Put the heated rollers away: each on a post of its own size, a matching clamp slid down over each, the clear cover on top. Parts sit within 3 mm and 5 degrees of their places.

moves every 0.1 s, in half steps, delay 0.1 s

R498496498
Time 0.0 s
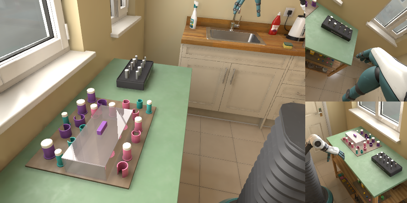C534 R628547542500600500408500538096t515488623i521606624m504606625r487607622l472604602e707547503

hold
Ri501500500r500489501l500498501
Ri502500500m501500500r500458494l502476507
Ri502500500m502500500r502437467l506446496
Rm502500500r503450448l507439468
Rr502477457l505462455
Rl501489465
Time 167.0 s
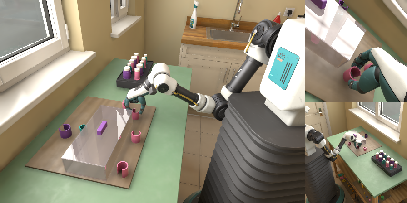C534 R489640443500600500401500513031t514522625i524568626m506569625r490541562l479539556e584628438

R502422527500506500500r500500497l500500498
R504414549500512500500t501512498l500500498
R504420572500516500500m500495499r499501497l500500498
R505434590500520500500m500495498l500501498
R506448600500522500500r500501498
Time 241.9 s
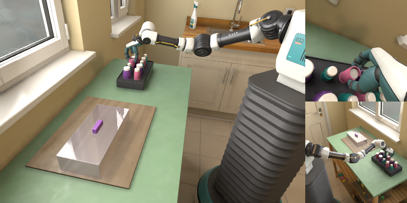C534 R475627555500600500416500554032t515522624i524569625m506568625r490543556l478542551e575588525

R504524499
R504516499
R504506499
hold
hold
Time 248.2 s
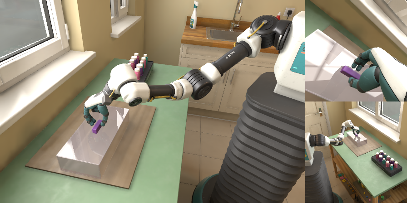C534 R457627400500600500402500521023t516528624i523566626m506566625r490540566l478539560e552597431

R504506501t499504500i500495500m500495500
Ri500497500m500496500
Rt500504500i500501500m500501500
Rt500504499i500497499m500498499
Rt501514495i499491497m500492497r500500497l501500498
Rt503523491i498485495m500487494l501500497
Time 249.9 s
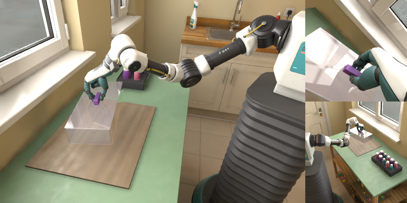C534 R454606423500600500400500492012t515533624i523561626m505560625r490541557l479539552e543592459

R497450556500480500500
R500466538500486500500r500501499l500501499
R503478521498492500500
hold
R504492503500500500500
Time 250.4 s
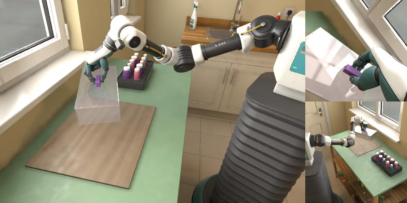C534 R453597434500600500402500478012t515533624i523561626m505560625r490542556l478541551e541586471

hold
hold
B500500499
B498498492
B494495479
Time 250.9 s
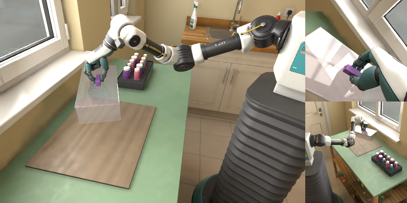C534 R453598434500600500402500478012t515533624i523561626m505560625r490542556l478541551e542586472

R503494505 B490492464
B487490450
B484488439
B482486431
B481485429
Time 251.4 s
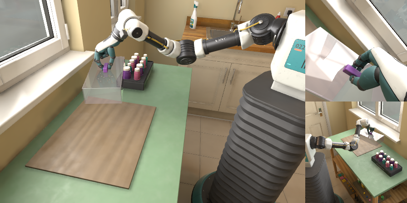C534 R458598484500600500400500498012t515533624i523561626m505560625r490542556l478541551e552586502

B481485429
B482486432
B484488438
Rt502525489r500501500l500501500 B487490449
B490492462
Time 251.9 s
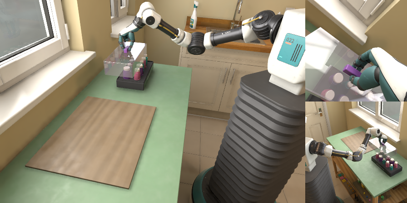C534 R475598536500600500402500520012t515533624i523561626m505560625r490542556l478541551e573586534

B494495477
hold
hold
hold
hold
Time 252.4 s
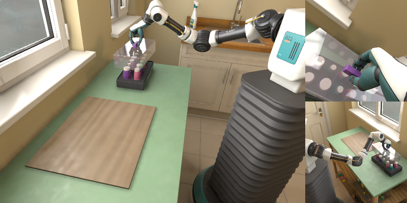C534 R482597548500600500403500526012t515533624i523561626m505560625r490543556l478542551e577586539

hold
hold
hold
hold
hold
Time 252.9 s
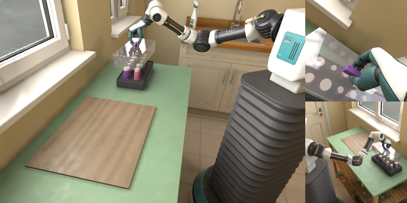C534 R482598548500600500403500526012t515533624i523561626m505560625r490543556l478542551e577586539

R507498509500494500500
R511504522500488500500
R512506526500488500500
R511504522500490500500
R506500511500492502500
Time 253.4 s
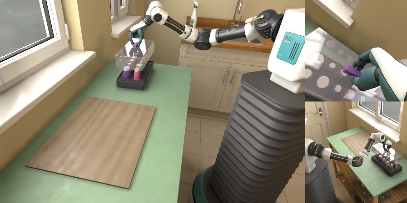C534 R483600552500600500402500519012t515533624i523560626m505560625r490543556l478542551e581584545

R504496503
hold
hold
R504502499
R504512499498500498500
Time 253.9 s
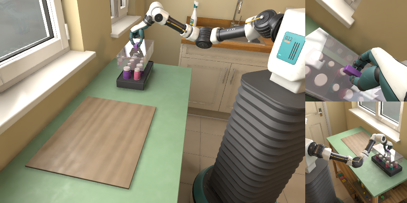C534 R483600553500600500401500516012t515533624i523560626m505560625r490543556l478542551e582583546

R504526501496500497500
R502534498494498497500
R504542501494498497500
R502540500494498497500
R504530501
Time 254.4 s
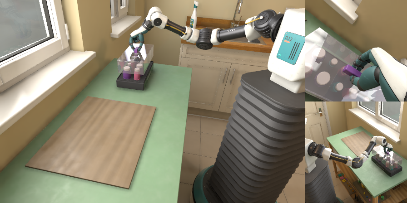C534 R483611553503600496401503515012t515533624i523560626m505560625r490543556l478542551e583586546

R504518499
R504506499500500500500
hold
Rt502525490i498485494
hold
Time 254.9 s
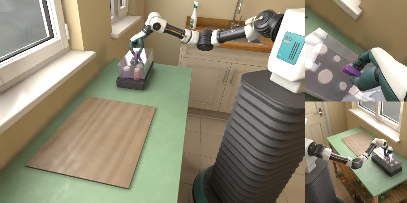C534 R483614553503600495401504515012t515533624i523560626m505560625r490543556l478542551e583587546

hold
R503494496500500498500
R503494494502498498500
R503502494
R502508498
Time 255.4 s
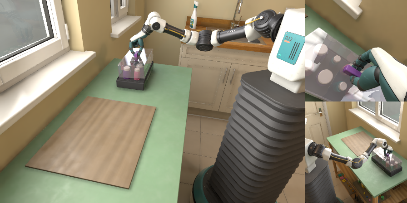C534 R483614553504600496401505514012t514533624i523560625m505560625r490543556l478542551e582587545

R499506506
R496498510
R499496508
R499496504502500500500
R502498500
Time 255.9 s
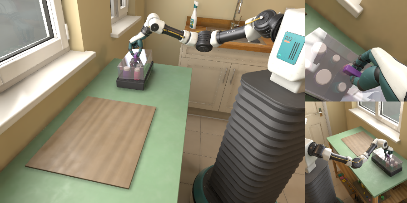C534 R482616555504600496401505514012t514533624i523560625m505560625r490543556l478542551e581588543

R503500496504500499500
R501500492504502501500
R499500492504504503500
R503500494503502507500
R511500496503500509500
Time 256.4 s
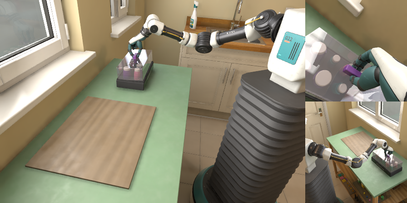C534 R481618554503600499401503516012t514533624i523560625m505560625r490543556l478542551e582589542

R515502494501500508500
R513502494501500506500
R509498495
hold
hold
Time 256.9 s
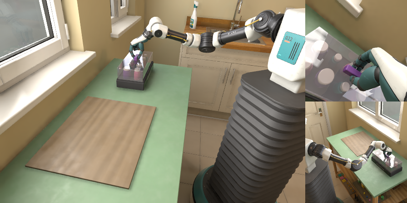C534 R483619553498600500401498516012t514533624i523560625m505560625r490543556l478542551e587590547

hold
R504498499500498500500t501513496i500493497m500494497
R504496499500496500500t500501500i500499500m500499500
R504494499500498500500t500498500i500502500m500502500
R502490498500502500500t500496500i499504500m500504500
R502480498t500490500i500510500m500510500r500499502l500499501
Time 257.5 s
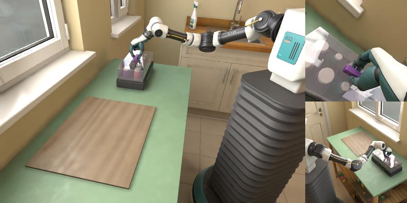C534 R483619553498600500401498515017t514531624i523562626m505562625r490543556l478542551e587589547

R503466496t500479500i500520500m500520500r500498504l501498505
R504444499t500484500i501517500m501516500r500499503l500499503
R504428499i501510500r500499506l501499505
R504420499l501499504
R502424498m500501500r500499505
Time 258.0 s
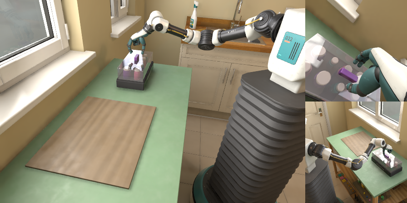C534 R483607553498600500401498516055t514512624i524582626m506581625r490541562l478540556e584585548

R502436498t501500500r500500502l500500502
R502454498r500500502l500500501
R504476499
hold
hold
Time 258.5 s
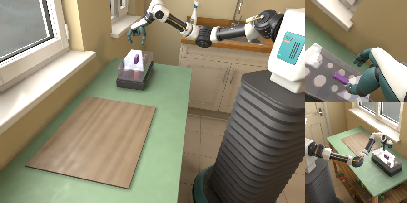C534 R483596553498600500401498515055t515512624i524582626m506582625r490540566l479539559e581582547

R502496498
hold
hold
hold
hold
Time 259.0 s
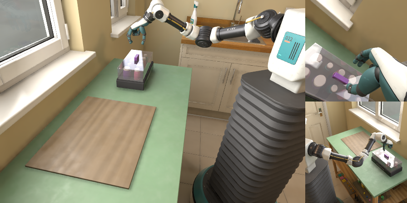C534 R483596553498600500401498515055t515512624i524582626m506582625r490540566l479539559e581582547

hold
hold
hold
hold
hold
